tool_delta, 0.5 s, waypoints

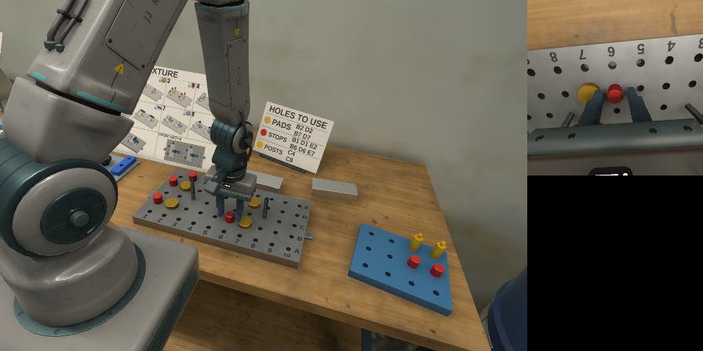R -38 503 531, 0 100 1, -96 0 26, 36. Base. Camera 552, 5 58 81, 100 -9 0

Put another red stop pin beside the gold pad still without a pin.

R499452460500500499500 B500500500
